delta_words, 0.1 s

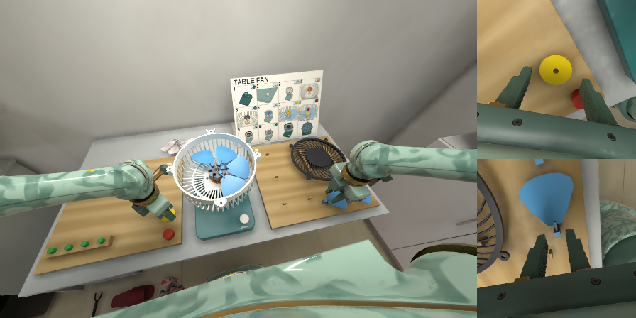R 322 510 232, 0 100 0, 20 0 -98, 26. L -247 522 184, 0 100 0, 82 0 -57, 66. Base. Camera 1366, 0 79 61, 100 0 0

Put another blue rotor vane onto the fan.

R left 1 down 7 near 1 cw 1 L right 0 B500500500
